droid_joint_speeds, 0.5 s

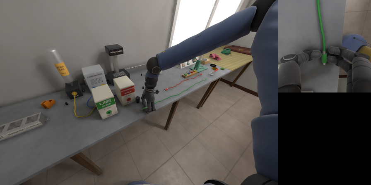R joints 120 30 -128 125 -54 11 -20, 609 -103 2, -3 8 -100, -94 -33 0, 16, tips 0 -20 158, 15 20 158, -15 17 160. Torso joints 563. Base. Head -5 40. Camera 140 -11 568, 76 -6 -65, -8 -100 0

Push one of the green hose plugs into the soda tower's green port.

[0.00, 0.00, 0.00, 0.00, 0.00, 0.00, 0.00, 0.89, 0.000, -0.005, 0.001, 0.000, -0.011, 0.001, 0.000, 0.005, 0.000, 0.000, 0.000, 0.000, 0.000, 0.00, 0.00]
